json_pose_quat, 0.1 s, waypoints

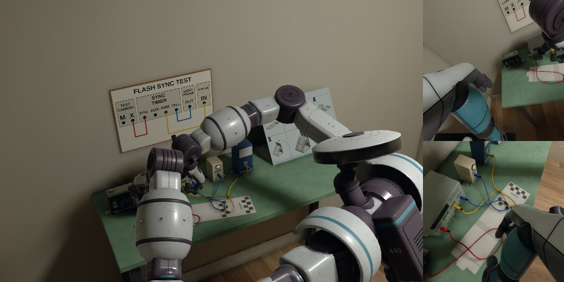R 757 177 160, 43 38 -82, -28 -80 -53, 27, tips 24 26 133, 25 91 135, 9 54 93. L 591 425 326, 0 0 -100, -100 0 0, 119, tips 22 14 152, 30 -130 154, 6 -130 154. Base. Camera -294 1024 1162, 62 -61 -50, -72 -69 -6
{"right": {"position": [0.757, 0.177, 0.160], "rotation": [0.244, -0.932, 0.199, -0.178], "gripper": 0.027, "thumb": [0.024, 0.026, 0.133], "index": [0.025, 0.091, 0.135], "middle": [0.009, 0.054, 0.093]}, "left": {"position": [0.591, 0.425, 0.326], "rotation": [0.000, 0.707, -0.707, 0.000], "gripper": 0.119, "thumb": [0.022, 0.014, 0.152], "index": [0.030, -0.130, 0.154], "middle": [0.006, -0.130, 0.154]}, "base": [0.000, 0.000, 0.000]}

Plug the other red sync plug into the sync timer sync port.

{"right": {"position": [0.754, 0.179, 0.162], "rotation": [0.243, -0.934, 0.199, -0.173], "thumb": [0.024, 0.025, 0.134], "middle": [0.009, 0.055, 0.092]}, "left": {"position": [0.592, 0.424, 0.325]}, "base": [-0.001, 0.000, 0.000]}
